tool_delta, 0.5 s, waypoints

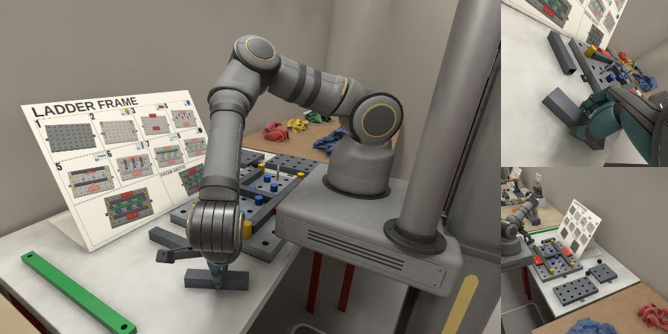R -49 393 407, 0 100 0, 5 0 100, 23, tips 13 20 105, 20 56 106, 6 56 105. Base. Camera 388, 1 37 93, 100 -3 0

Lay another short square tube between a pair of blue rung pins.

R500501486500500500482t502526491i498487496m500489495 B500500500
